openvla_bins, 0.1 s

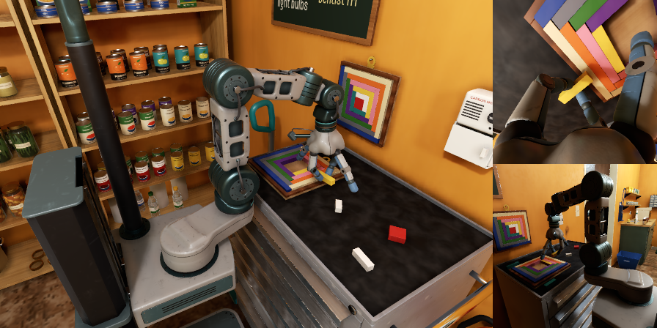R 245 30 959, 11 84 53, 84 -37 41, 15, tips 0 -17 158, 116 0 145, 0 17 158, -115 0 145. Base. Camera 1567, -2 -84 -54

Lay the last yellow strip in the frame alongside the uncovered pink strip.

120 117 146 129 133 127 0 128 128 128 128 128 128 128 128 128 128 128 128 128 128 128
